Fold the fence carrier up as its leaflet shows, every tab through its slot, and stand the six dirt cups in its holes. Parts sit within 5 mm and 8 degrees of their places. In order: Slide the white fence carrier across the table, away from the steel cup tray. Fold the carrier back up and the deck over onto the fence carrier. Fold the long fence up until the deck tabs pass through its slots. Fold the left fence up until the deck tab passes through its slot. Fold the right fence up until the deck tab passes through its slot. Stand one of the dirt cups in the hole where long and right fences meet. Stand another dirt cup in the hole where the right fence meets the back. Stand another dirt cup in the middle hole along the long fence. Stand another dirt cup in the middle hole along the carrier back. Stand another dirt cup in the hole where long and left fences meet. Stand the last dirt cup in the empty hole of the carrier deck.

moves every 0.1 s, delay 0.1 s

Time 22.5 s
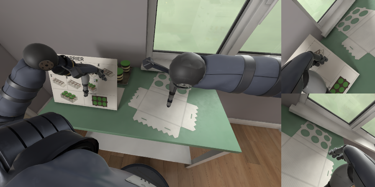C550 R537587319500600500551500586096t515488623i521606624m504606625r487607622l472604602e599533268 L450592337500600500449500414096t515512623i521394624m504394625r487393622l472396602e384591282 E530549

hold
R500497500 L500497500
R500490500e500491500 L500490500e500491500
R500482500e500482500 L500482500e500482499
R500476499e500476500 L500476499e500477500
R500475499e500476499 L500475499e500477502
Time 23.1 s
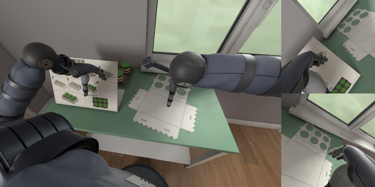C550 R537587319500600500551500586096t515488623i521606624m504606625r487607622l472604602e599534268 L450591337500600500449500414096t515512623i521394624m504394625r487393622l472396602e384592282 E530549

R500477500e500478500 L500477500e500478501
R500483500e500481501 L500483500e500481497
R500492500e500489501 L501492500e500489496
hold
L500500500
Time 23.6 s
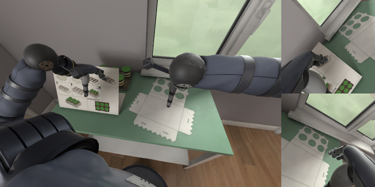C550 R537588319500600500551500586096t515488623i521606624m504606625r487607622l472604602e599533268 L451592337500600500449500414096t515512623i521394624m504394625r487393622l472396602e384591282 E530549

hold
hold
hold
B501500508
B504500524
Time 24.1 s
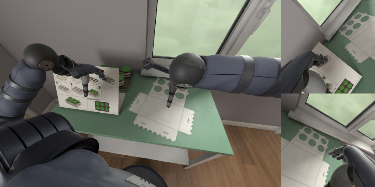C550 R537588319500600500551500586096t515488623i521606624m504606625r487607622l472604602e599533268 L450592337500600500449500414096t515512623i521394624m504394625r487393622l472396602e384591282 E530549

L499500500 B508500543
R498500501 B510500556
L498501501 B511501561
B510501557
B508500545
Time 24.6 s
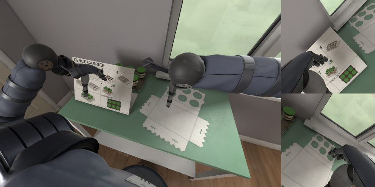C550 R536588319500600500551500586096t515488623i521606624m504606625r487607622l472604602e600533265 L450592337500600500449500414096t515512623i521394624m504394625r487393622l472396602e385591283 E530549

B505500527
L502499499
R502500499
hold
hold
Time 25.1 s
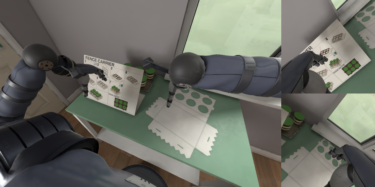C550 R537588319500600500551500586096t515488623i521606624m504606625r487607622l472604602e599533268 L450592337500600500449500414096t515512623i521394624m504394625r487393622l472396602e384591282 E530549

L500500500
hold
hold
E499500
E486501
E459503
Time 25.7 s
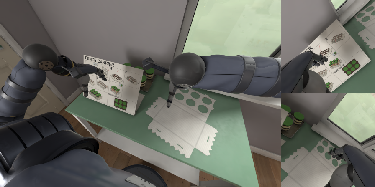C550 R536588319500600500551500586096t515488623i521606624m504606625r487607622l472604602e599533269 L450592336500600500449500414096t515512623i521394624m504394625r487393622l472396602e383591281 E529549

E424506
E394509
E378510
E380510
E400508
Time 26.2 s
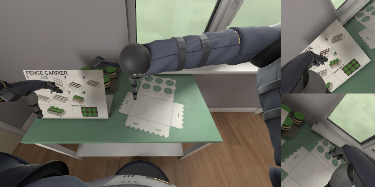C552 R492587326500600500507500600096t515488623i521606624m504606625r487607622l472604602e571532308 L407591303500600500493500400096t515512623i521394624m504394625r487393622l472396602e372590224 E503551

E434505
hold
hold
hold
hold
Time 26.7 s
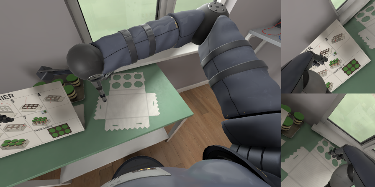C553 R464586320500600500478500598096t515488623i521606624m504606625r487607622l472604602e545532325 L390590273500600500522500402096t515512623i521394624m504394625r487393622l472396602e379590187 E486553

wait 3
Rt511507502i500505498m500502500
Rt543532499i502515493m500510498r499506498l499501499
Rt559563483i504530481m500524494r498514495l496506496
Rt546586463i505529479m500538483r497528485l492513489
Rt502587452i504524478m500535480r496530480l491515487
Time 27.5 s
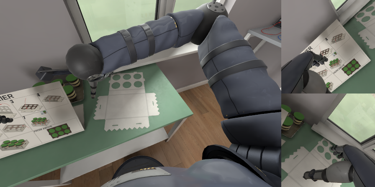C553 R464586319500600500478500597081t567530617i524627613m504624622r486617618l470606601e545532326 L390590273500600500522500403096t515512623i521394624m504394625r487393622l472396602e379590187 E486553

Rt483557467m501517488l492513487
Rt483525485i501505495m501508492r498507494
Rt490507497i500497502m500501498l497505495
Rt498501500i498475513m500487508r501491507l499500500
Rt502498502i497453512m500459516r502472513l501489506
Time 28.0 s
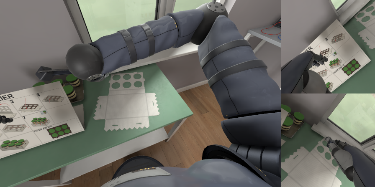C553 R464586319500600500478500597029t560601577i526639602m504651605r483641602l461620589e545532326 L390590273500600500522500403096t515512623i521394624m504394625r487393622l472396602e379590187 E486553

Rt503496503i497451502m500449509r503451509l505467510
Rt505495503i499465493m500451497r503450497l506457503
Rt502498501r502468493l505465496
Rt502499500i500494496
Rt501499500m500496498r500495498
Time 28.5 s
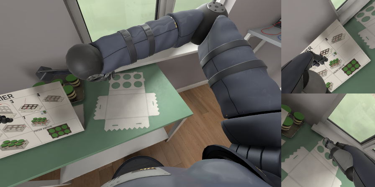C553 R464586319500600500478500597000t564597580i523582606m504587613r487582608l468573595e545532326 L390590273500600500522500403096t515512623i521394624m504394625r487393622l472396602e379590187 E486553

Rt515490500l500495502
Rt528481494l502496503
Rt531478490l503496503
Rt528478485l502503502
Rt524475483l500507502
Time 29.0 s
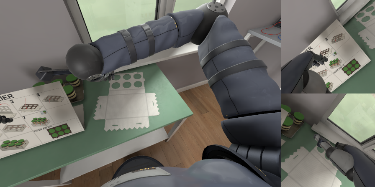C553 R464586319500600500478500597000t592578573i523581605m504584611r486578606l470567597e545532326 L390590273500600500522500403096t515512623i521394624m504394625r487393622l472396602e379590187 E486553

Rt520472483l499507502
Rt516470485l499505502
Rt512468485l500504502
Rt508466484l500504502
Rt504466483l500504502
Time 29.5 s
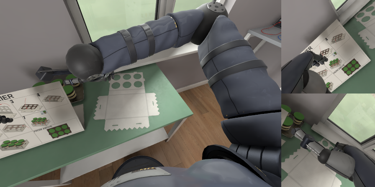C553 R464586319500600500478500597032t620535549i523581605m504584611r486578606l470576600e545532326 L390590273500600500522500403096t515512623i521394624m504394625r487393622l472396602e379590187 E486553

Rt500471485l499504502
Rl499504501
Rl499504501
Rl500504501
Rl500504501 Lt511493502i500495498m500498500
Rl500504501 Lt543468499i502485493m500490498r500495498l499499499
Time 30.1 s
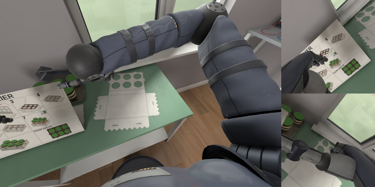C553 R464586319500600500478500597066t622501531i523581605m504584611r486578606l469584603e545532326 L390590273500600500522500403096t515512623i521394624m504394625r487393622l472396602e379590187 E486553

Rl499504501 Lt559437483i504470481m500476494r498486495l496494496
Rl499504500 Lt546415463i505471479m500462483r496472485l492487489
Rl499504500 Lt502413452i504476478m500465480r496470480l490485487
Rl500505500 Lt483443467m500483488r497479484l492487487
Rl500504500 Li501494493m500491491r498489490l495492492
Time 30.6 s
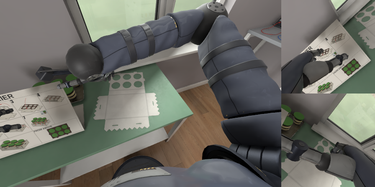C553 R464586319500600500478500597066t622501531i523581605m504584611r486578606l468590604e545532326 L390590273500600500522500403051t579425591i526363604m504356611r484367608l465387596e379590187 E486553

Rl500504500 Lt489492496r499495495
Rl499504499 Lt494497499i500500499l499497496
R505505508l499504499 L504508502499505500500t496498499i500500499r500499499l499498497
R511511519501501500500l499504499 L510519504499512500500i500500499l500498497
R520519533502502501500l499503499 L516531507497520500500t500499499i501496495
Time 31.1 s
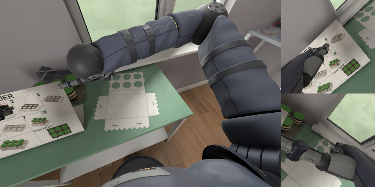C553 R465587321500600500478500597066t622501531i523581605m504584611r486578606l467597603e546532326 L390592273500600499520499402028t556397575i526361602m504347602r482355597l460379587e379590187 E486553

R526526544503503501500l500503499 L522541510496527500500
R530529549503503501500l500503499 L526545512497530500500
R530529550503503501500 L528544513497531500500
R529529549504503501500l499502499 L532539516498531501500i500497496
R528529548504503500500l499503499 L535534518498531501500
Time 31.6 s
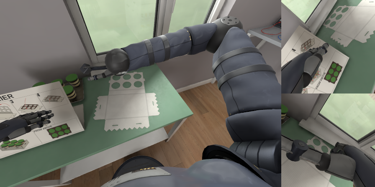C553 R478600343499600504482496598066t622501531i523581605m504584611r486578606l467603602e563541328 L402612278498600493472493404028t556396574i527360601m504347602r482355598l461377585e380591186 E486553

R524524540503503500500 L531525516499525500500
R518517530502502501500 L525515513500518500500e477466528
R513513523502501501500l500503499 L521510511501515500500e481469528
R513512521502502500500 L519509510500514500500e489492526
R514514522502502500500l500504498 L519509512500513500500e502525526
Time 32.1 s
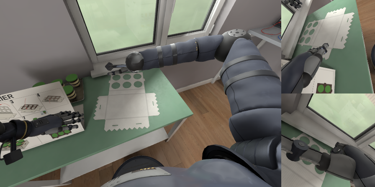C553 R490612363499600509486491599066t622501531i523581605m504584611r486578606l466606600e573548327 L417625285493599492435490425028t556396574i526360601m504347602r482355598l461377585e368575201 E486553

R515515526502502501500 L523510518500514500500
R517517529502502501500 L526511521499516501500
R519519531502502500500 L527511524498516503500
R522522538503502500500 L525513534496513506500
R525527546503502501500 L522516546494510509500
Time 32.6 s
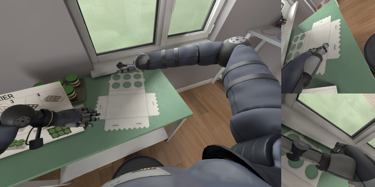C553 R499621377499599512490488599066t622501531i523581605m504584611r486578606l466609599e578553326 L429631294489599493417487446028t556396574i526360601m504347602r482355598l461377585e373595221 E486553

R526530551503503501500 L514516554492505513500
R523532552503503500500 L506515557492499516500
R514530548 L500513553492495516500
R505527542 L498512546493494514500
R500521533502500501500 L497509536494495511500
